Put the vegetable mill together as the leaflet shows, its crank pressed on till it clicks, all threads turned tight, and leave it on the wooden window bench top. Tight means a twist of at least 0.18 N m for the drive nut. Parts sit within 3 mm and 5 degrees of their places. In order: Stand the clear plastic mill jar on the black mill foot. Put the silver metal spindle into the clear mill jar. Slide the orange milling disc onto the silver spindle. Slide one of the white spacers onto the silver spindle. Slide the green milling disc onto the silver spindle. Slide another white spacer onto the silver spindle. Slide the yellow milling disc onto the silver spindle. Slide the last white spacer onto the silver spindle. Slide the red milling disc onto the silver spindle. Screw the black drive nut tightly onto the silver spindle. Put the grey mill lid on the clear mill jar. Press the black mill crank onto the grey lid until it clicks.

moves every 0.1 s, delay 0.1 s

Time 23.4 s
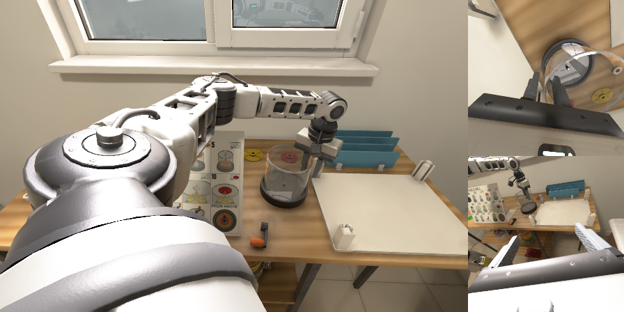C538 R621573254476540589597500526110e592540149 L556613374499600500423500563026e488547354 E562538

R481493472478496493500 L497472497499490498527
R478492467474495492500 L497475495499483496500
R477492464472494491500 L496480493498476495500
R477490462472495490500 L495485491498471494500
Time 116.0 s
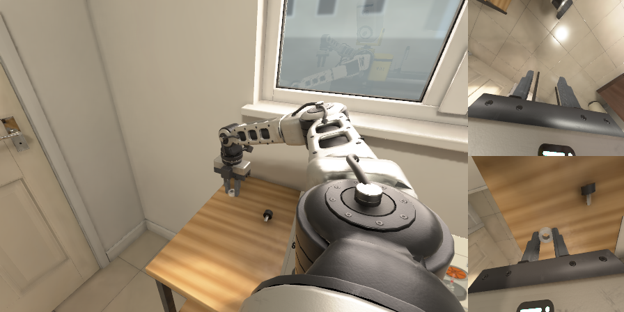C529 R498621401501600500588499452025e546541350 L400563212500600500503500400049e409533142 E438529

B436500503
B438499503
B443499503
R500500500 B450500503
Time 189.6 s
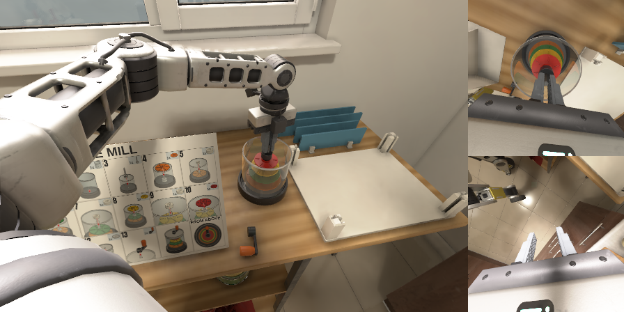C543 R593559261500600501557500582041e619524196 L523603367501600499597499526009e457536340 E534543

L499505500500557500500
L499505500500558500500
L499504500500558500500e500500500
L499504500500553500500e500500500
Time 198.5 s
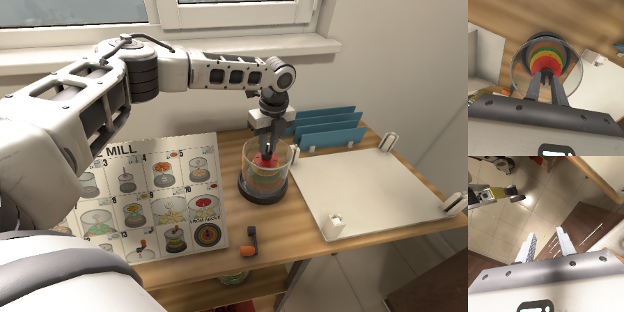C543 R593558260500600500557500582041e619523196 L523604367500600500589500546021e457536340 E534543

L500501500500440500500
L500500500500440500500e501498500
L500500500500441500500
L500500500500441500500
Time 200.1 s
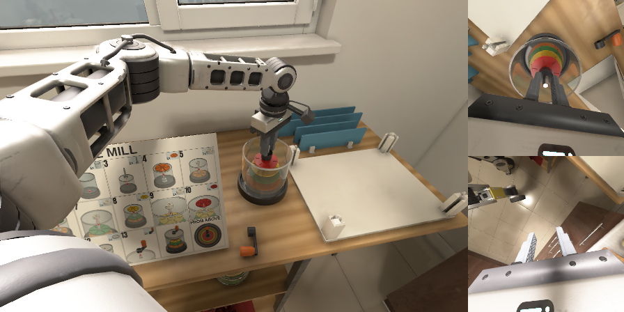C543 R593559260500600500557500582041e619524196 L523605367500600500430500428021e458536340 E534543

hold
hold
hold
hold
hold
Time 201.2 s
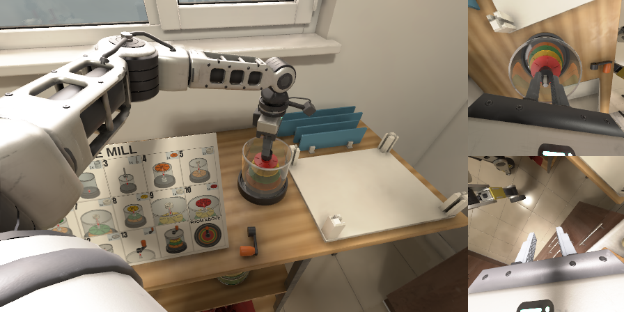C543 R593558260500600500557500582041e619523196 L523605367500600500465500406021e458535340 E534543

hold
hold
L500502500500513500500
L500504500500537500500
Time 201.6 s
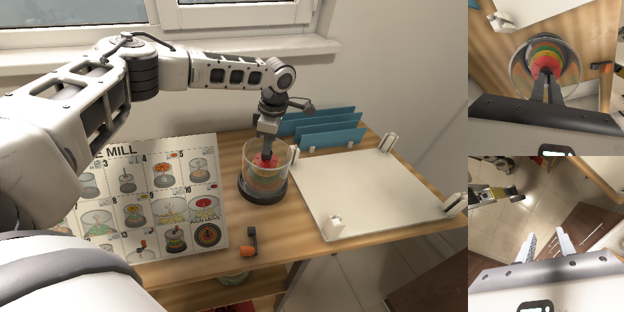C543 R593558260500600500557500582041e619524196 L523605367500600500463500407009e458535340 E534543

L499505500500553500500
L499506500500559500500e500501500
L499506500500560500500
L499506499500560501500
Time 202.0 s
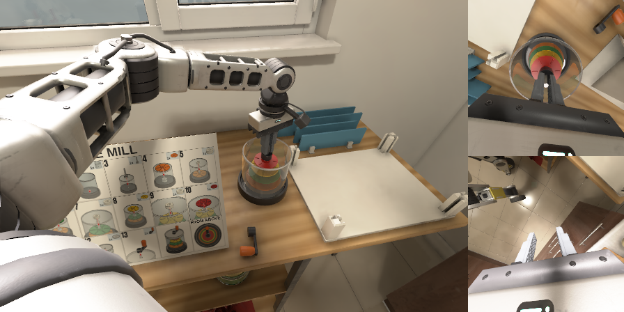C543 R593559261500600501557500582041e619524196 L523605368501600500409501459009e457536340 E534543

L499506499500560501500
L499506500500560501500e501502500
L499506500500560500500e500499500
L499506500500560500500
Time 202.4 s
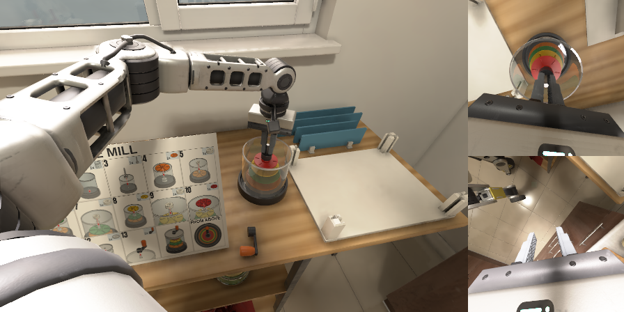C543 R593559260500600500557500582041e619523196 L523605368500600500411500545009e458536340 E534543

L499506500500560501500
L499506500500560501500
L499506500500560500500e499503500
L499506500500560500500
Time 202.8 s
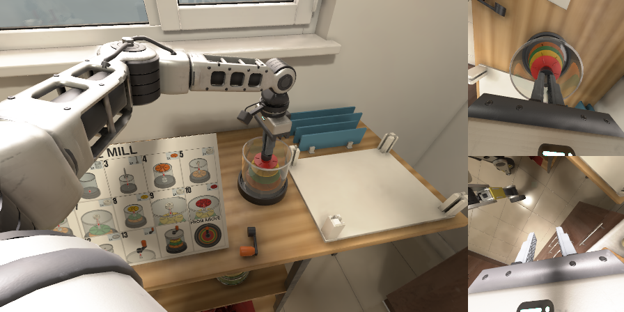C543 R593559261500600500557500583041e619524196 L523605368500600500479500598009e458537340 E534543

L499506500500561501500
L499506500500561501500e501501500
L498506500500560500500e499498500
L499506500500560500500
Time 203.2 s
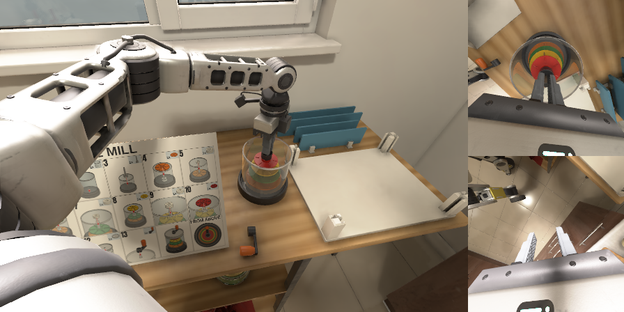C543 R593558261500600500557500582041e619523196 L523604368500600500564500577009e458536340 E534543

L499506500500560501500
L499506500500560501500
L499506500500560500500e499501500
L499506500500560500500
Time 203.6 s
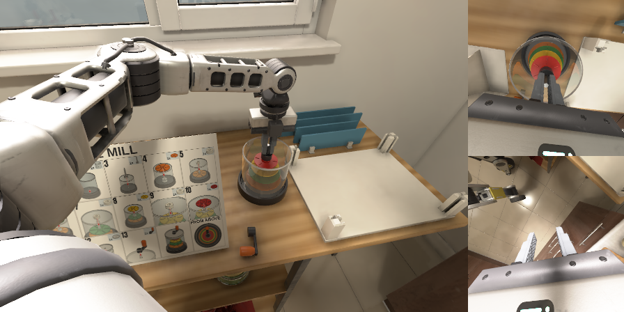C543 R593559261500600500557500583041e619524196 L523605368500600500600500499009e458537340 E534543

L499504500500560500500
L499502500500560500500
L499500500500547500500e501498501
L500500500500523500500
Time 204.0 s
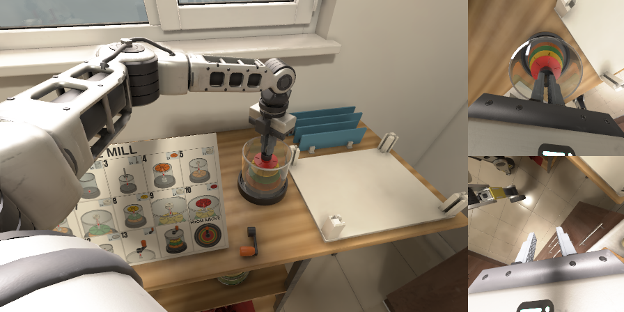C543 R593559260500600500557500582041e619524196 L523605367500600500570500429009e457538340 E534543

L500500500
L500500500500501500500
hold
hold
L500500500500500500512
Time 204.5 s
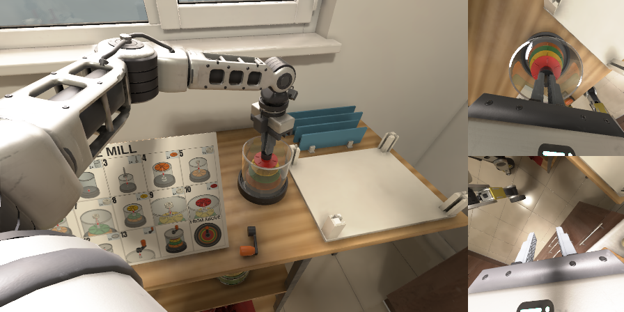C543 R593558260500600500557500582041e619523196 L523604367500600500554500416009e457536340 E534543

hold
hold
hold
L500500500500486500500
L500500500500463500500
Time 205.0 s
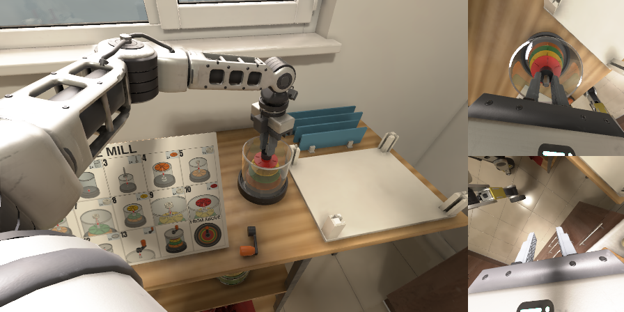C543 R593558260500600500557500582041e619523196 L523604367500600500554500416021e457536340 E534543

L500500500500447500500
L500500500500441500500e500498500
L500500500500440500500
L500500500500441500500
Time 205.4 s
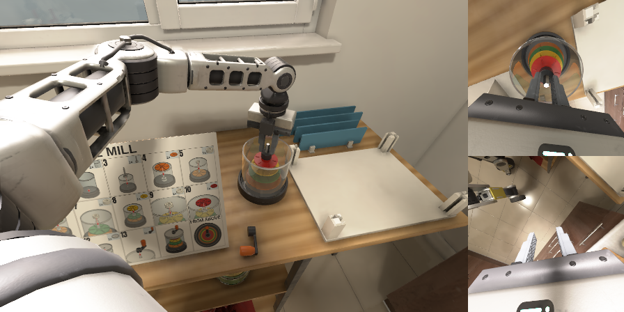C543 R593558260500600500557500582041e619523196 L523604367500600500596500471021e457536340 E534543

L500500500500441500500e501499500
L500500500500440500500
L500501500500440500500
L500501500499441500500e501500500
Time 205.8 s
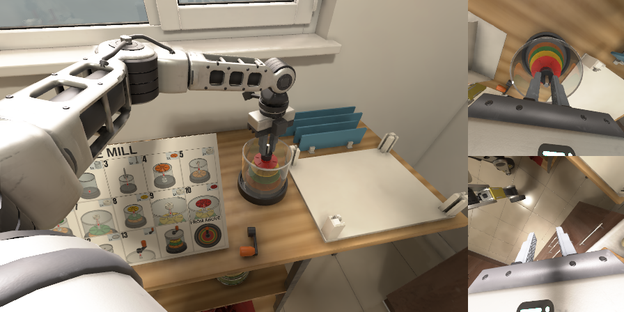C543 R593559261500600500557500582041e619524196 L523605367500600500583500556021e457537340 E534543

L500500500500441500500
L500499500500440500500
L500500500500440500500e500499500
L500500500500441500500
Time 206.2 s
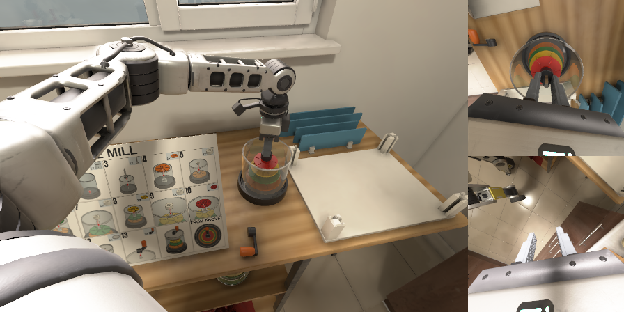C543 R593559260500600500557500582041e619524196 L523605367500600500520500598021e457537340 E534543

L501500500500441500500
L500500500500440500500e500499500
L500500500500440500500
L500500500500441500500e500498500
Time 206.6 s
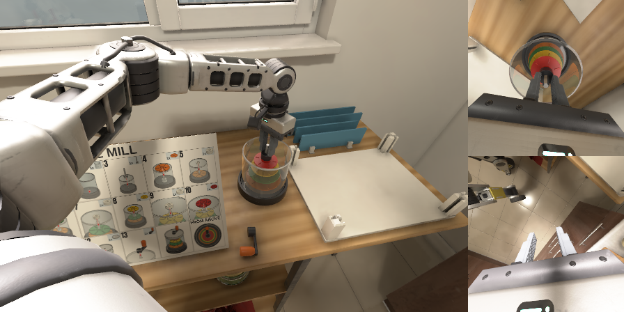C543 R593559260500600500557500582041e619524196 L523605367500600500428500569021e457537340 E534543

L500500500500441500500
L500500500500440500500
L500500500500440500500e500499500
L500500500500441500500
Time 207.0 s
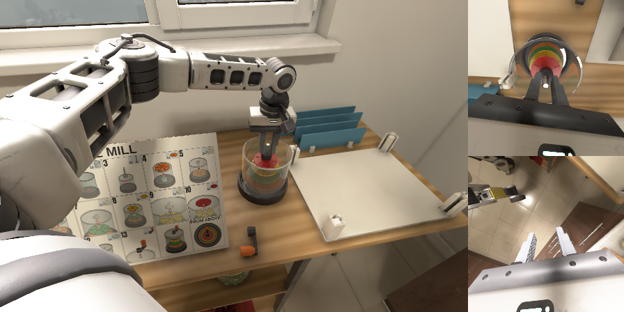C543 R593558260500600500557500582041e619523196 L523605367500600500401500487021e458536340 E534543

L500500500500441500500
L500500500500441500500e500499500
L500500500500454500500
L500500500500477500500
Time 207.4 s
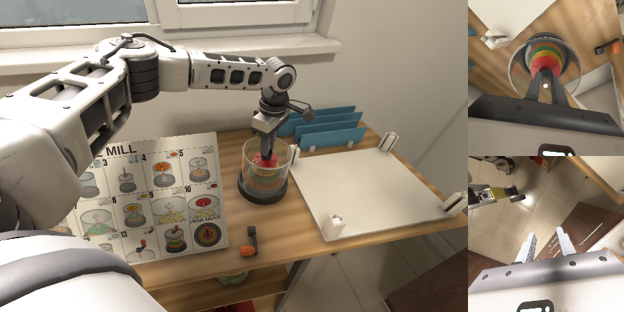C543 R593558260500600500557500582041e619523196 L523604367500600500439500421021e458536340 E534543

hold
hold
hold
L500500500501500500479
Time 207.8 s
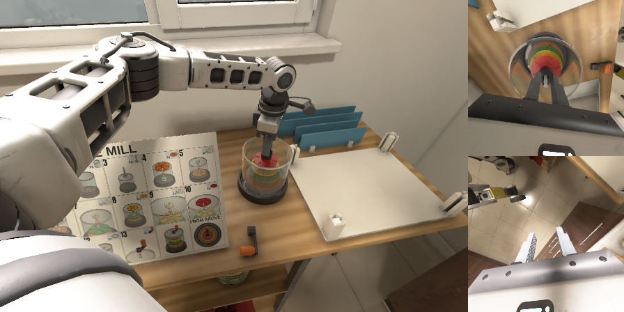C543 R593558260500600500557500582041e619523196 L523604367500600500466500406021e458535340 E534543

hold
hold
hold
L500501500500514500500
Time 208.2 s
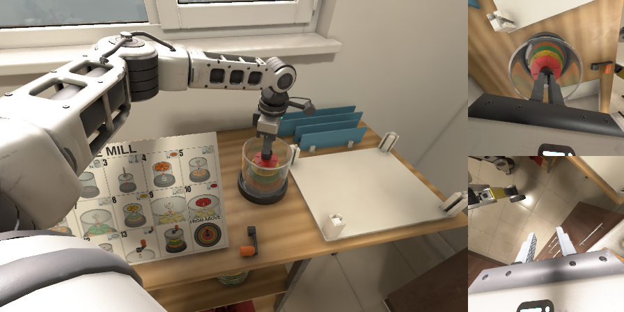C543 R593558260500600500557500582041e619523196 L523604367500600500466500406010e458535340 E534543

L500504500499537500500e502501500
L500505500499553500500e502501500
L500505499500559500500e500502500
L499505499500560500500e499502500
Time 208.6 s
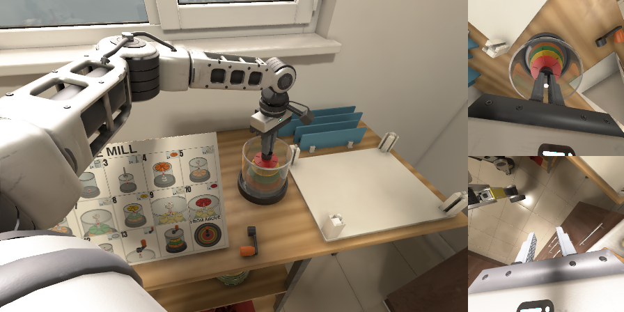C543 R593558261500600501557500582041e619523196 L523605368500600500427500431009e458535340 E534543

L499505500500560500500e499501500
L499505500500560500500e499502500
L499505500500560501500e501503500
L499505499500560501500e501503500
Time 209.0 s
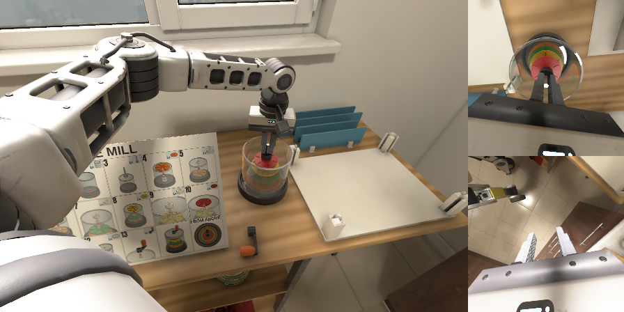C543 R593558260500600500557500582041e619523196 L523605368501600500401501513009e458536340 E534543

L499505499500560501500e501503500
L499505500499560500500e501502500
L499505500499560501500e502501500
L499505499500560501500
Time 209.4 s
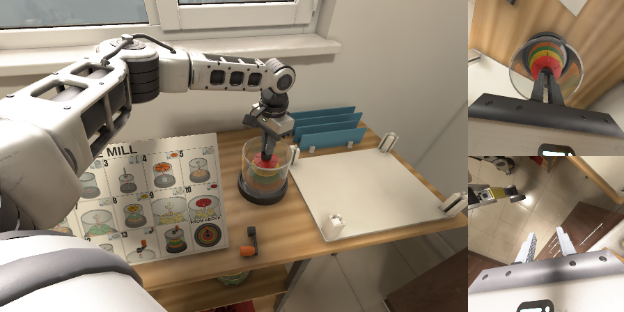C543 R593559260500600500557500582041e619524196 L523605368501600500458500591009e458536340 E534543

L499505499500560500500
L499505500500560500500
L499505500500560501500e502501500
L499505500500560501500e502499500
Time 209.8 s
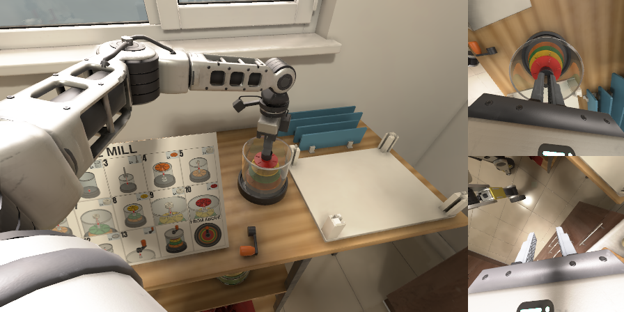C543 R593558260500600500557500582041e619523196 L523605368501600500545500590009e458537340 E534543

L499505500500560500500e500501500
L499505500500560500500e500502500
L499505500500560500500e500502500
L499505500500560500500e500502500
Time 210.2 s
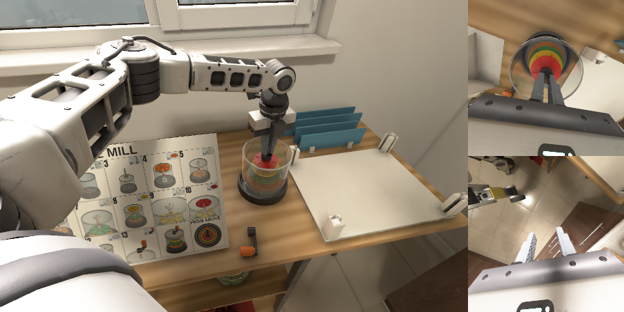C543 R593559261500600500557500582041e619524196 L523606368500600500598500521009e458537340 E534543

L499505500500560500500e500503500
L499504500500560500500e499503500
L499501500500560500500e499500500
L499500500500547500500
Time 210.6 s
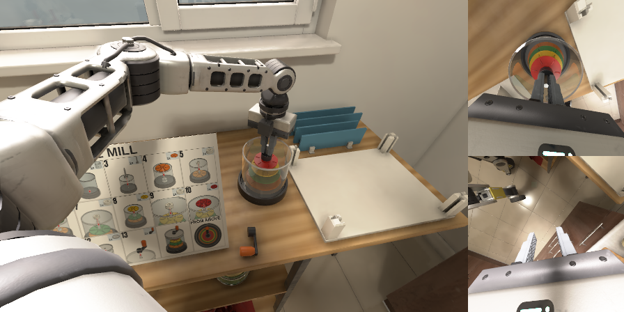C543 R593559260500600500557500582041e619524196 L523605368500600500584500446009e458537340 E534543

L500500500500523500500
hold
hold
L500500500500500500512
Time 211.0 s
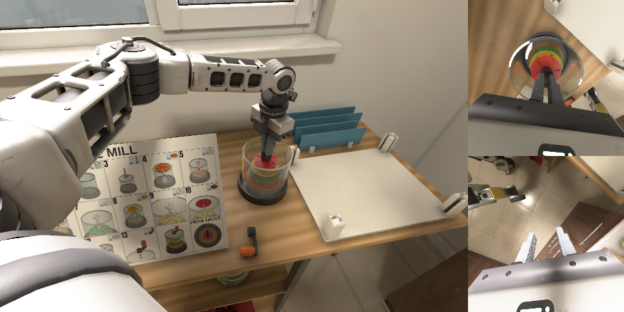C543 R593559260500600500557500582041e619524196 L523606367500600500555500416009e458537340 E534543

hold
hold
hold
L500500500500496500500
L500500500500475500500
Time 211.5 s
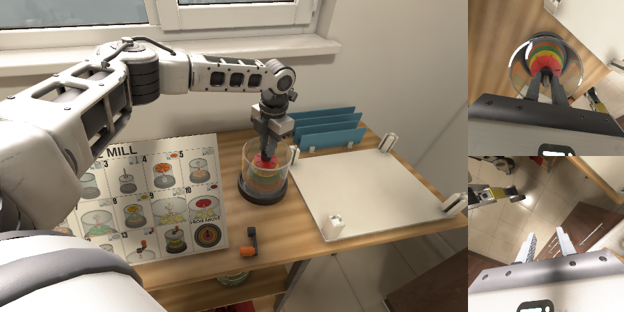C543 R593559260500600500557500582041e619524196 L523606367500600500554500416021e458537340 E534543

L500500500500453500500
L500500500500443500500e500498500
L500500500500441500500
L500499500500440500500
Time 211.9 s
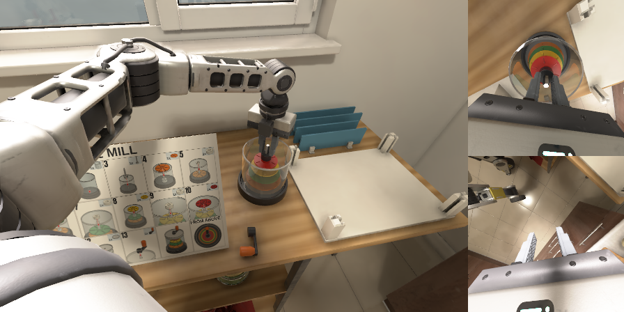C543 R593559260500600500557500582041e619524196 L523606367500600500587500450021e457537340 E534543

L500500500500440500500e499499500
L500500500500441500500
L500500500500441501500
L500500500500440501500e502499500
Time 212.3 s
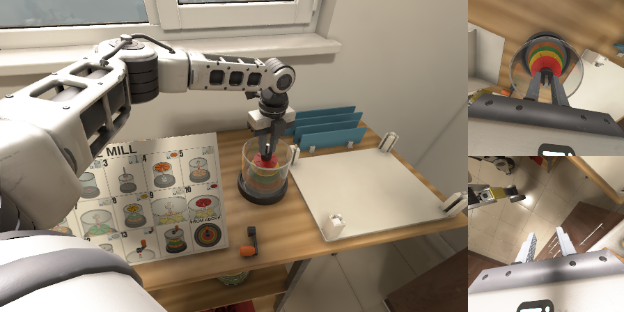C543 R593558260500600500557500582041e619524196 L523605368500600500593500536021e457536340 E534543

L500500500500440500500
L500500500500441500500
L500500500500441500500e501497500
L500500500500441500500
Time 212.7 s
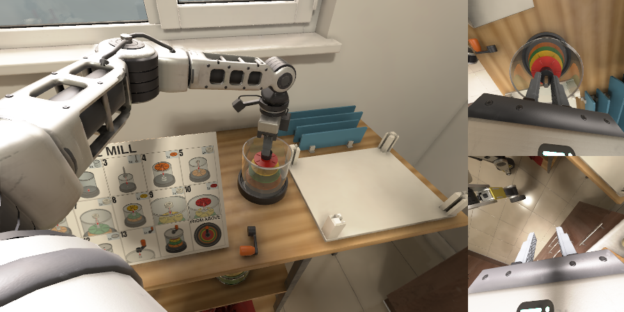C543 R593558260500600500557500582041e619523196 L523604367500600500520500598021e457536340 E534543

L500500500500440500500
L500501500500440500500
L500500500500441500500e499499500
L500500500500441500500
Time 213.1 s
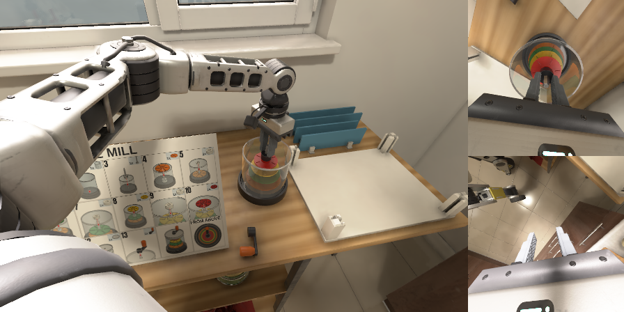C543 R593559260500600500557500583041e619524196 L523605367500600500445500583021e458537340 E534543

L500500500500440500500
L500500500500440500500e500498500
L499500500500441500500
L500499500500441500500
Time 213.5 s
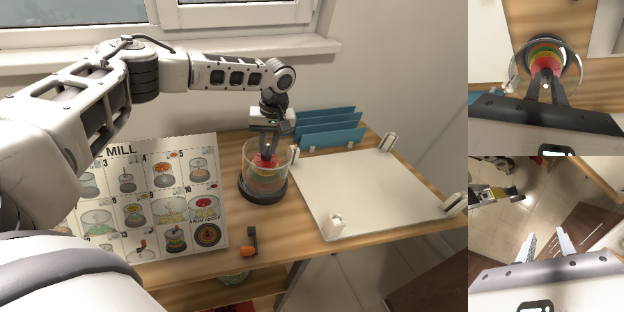C543 R593558260500600500557500582041e619523196 L523605367500600500400500498021e458536340 E534543

L500500500500440500500e500499500
L500500500500440500500
L500500500500445500500
L500500500500466500500e500499500
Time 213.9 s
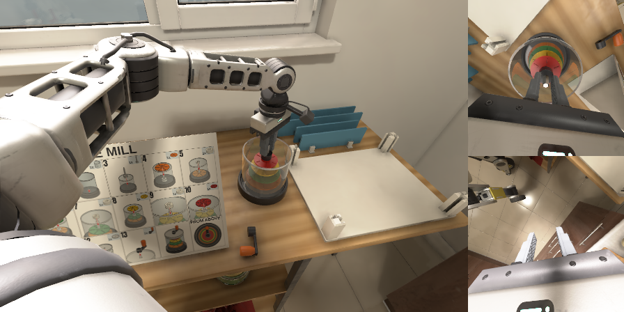C543 R593558260500600500557500582041e619523196 L523605367500600500439500421021e458536340 E534543

L500500500500487500500
hold
hold
L500500500500501500479
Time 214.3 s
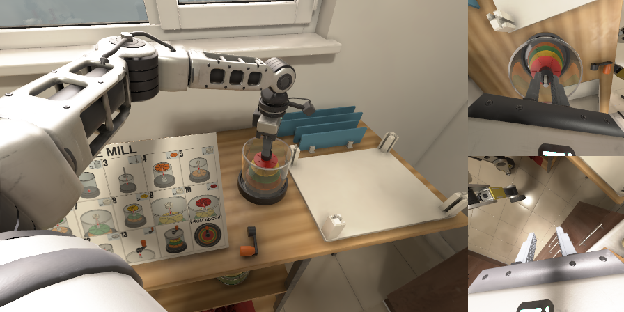C543 R593558260500600500557500582041e619523196 L523605367500600500466500406021e458535340 E534543

hold
hold
L500500500
L500501500500504500500
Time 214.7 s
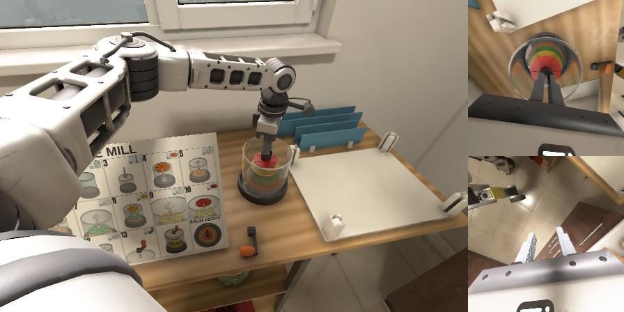C543 R593558260500600500557500582041e619523196 L523605367500600500466500406009e458535340 E534543

L500503500500524500500
L500505500500546500500e501501500
L500506500500557500500e501502500
L499506500500559500500e500501500
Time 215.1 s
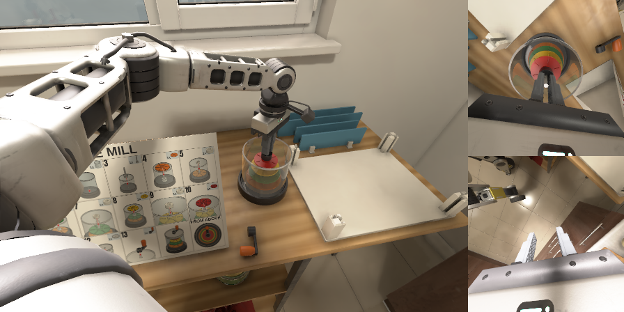C543 R593558261500600501557500582041e619523196 L523605368500600500428500431009e458536340 E534543

L499506500500559500500
L499507500500559500500
L499512500500559500500
L499517500500559500500e502507500
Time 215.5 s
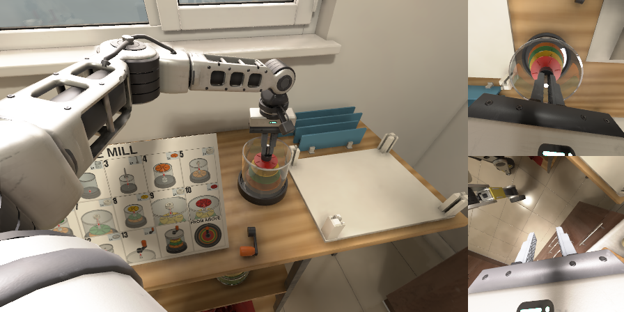C543 R593559261500600501557500583041e619524196 L523606368501600500401501511009e458536340 E534543

L499518499500559501500e501505499
L499518499500560501500e502507500
L499518499499560501500e500507499
L498518499499559501500e502508500
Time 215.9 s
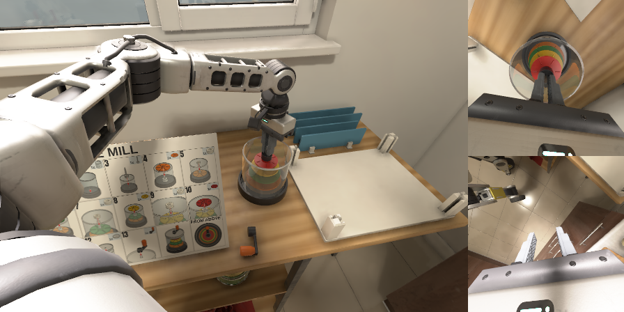C543 R593559261500600501557499582041e619524197 L523605368501600501436500577009e458536340 E534543

L499518499499559501500e501507499
L499518499500560501500e502507500
L498518500500560501500e499507499
L498518500500559501500e501508500
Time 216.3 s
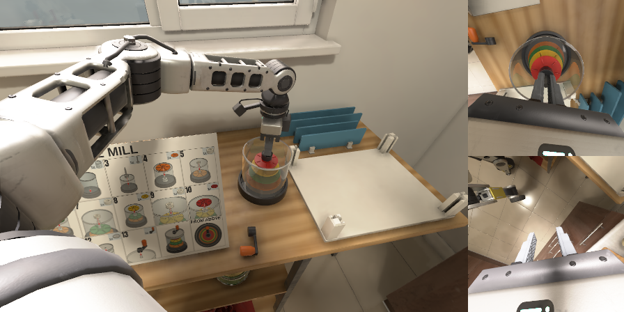C543 R593558261500600501557500582041e619523197 L524605368501600500530499595009e459536340 E534543

L498518500500559501500e502506500
L498518500500559501500
L498518500501560501500
L498518500501560501500
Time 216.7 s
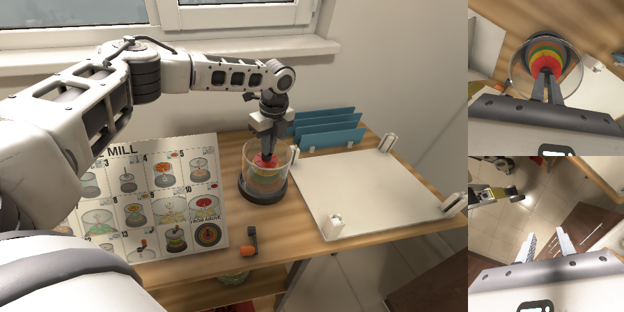C543 R593558261500600501557499582041e619524197 L523605368501600499592500538009e458537340 E534543

L498518501501559501500e499505499
L499518500501555500500e500504500
L499518500500535500500
L499518500500514500500
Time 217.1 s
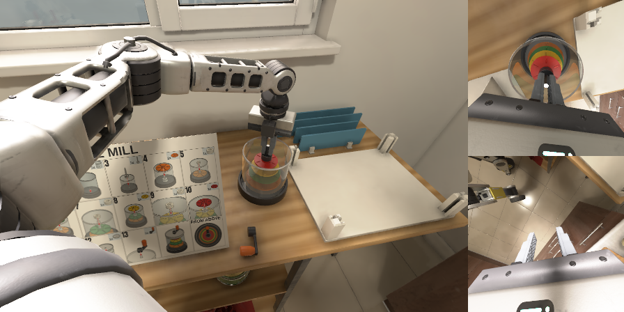C543 R593559261500600501557500582041e619523197 L523606368500600500592500460009e458537340 E534543

hold
hold
L499517500500515501500
L499517500500530501500
